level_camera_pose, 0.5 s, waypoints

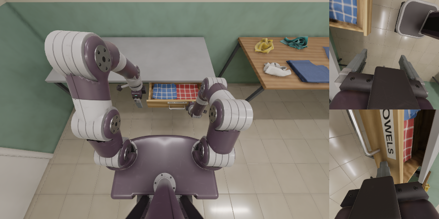R 211 797 464, 4 72 69, 0 -69 72, 0. L -150 583 383, 0 100 0, -1 0 -100, 94. Base. Head 0 62. Camera 1527, 0 88 47, 100 0 0
R553699366504572569500431572000 L463646346500600500499500400094 B500500500 E500500

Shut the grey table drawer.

R553699387504563577500423563000 L463646346500600501498501400094
